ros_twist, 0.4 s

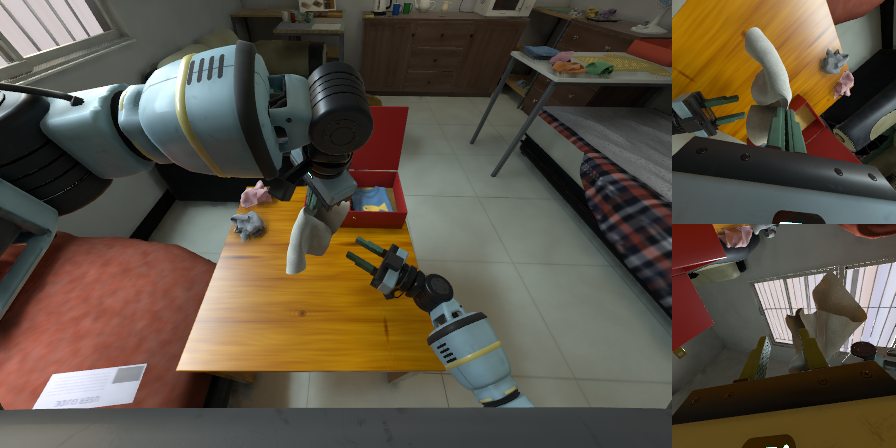R 536 -51 748, 50 85 16, -86 51 0, 41. L 529 42 920, 27 21 -94, 75 57 35, 2. Base. Head 0 50. Camera 216 0 1226, 64 0 -77, 0 -100 0

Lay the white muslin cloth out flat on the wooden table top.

right_twist: {linear: {x: 0.012, y: 0.027, z: 0.004}, angular: {x: 0.00, y: 0.00, z: 0.00}}
right_gripper: {position: 0.037}
left_twist: {linear: {x: 0.000, y: 0.000, z: 0.000}, angular: {x: 0.00, y: 0.00, z: 0.00}}
left_gripper: {position: 0.003}
cmd_vel: {linear: {x: 0.000, y: 0.000}, angular: {z: 0.000}}
head: {pan: 0.00, tilt: 0.00}
